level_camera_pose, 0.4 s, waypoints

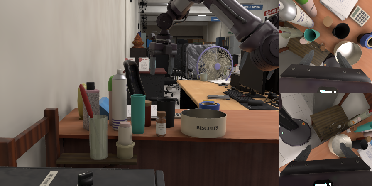R 457 95 1168, -43 88 -22, -84 -30 45, 100. L 95 106 1258, -5 100 5, 88 2 48, 78. Camera 376, 0 16 99, 100 -1 0
R614524542457588478416470545100 L524526564495600505588502548078

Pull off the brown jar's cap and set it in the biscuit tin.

R597528542429567477442463572100 L510546591489599508564501577078
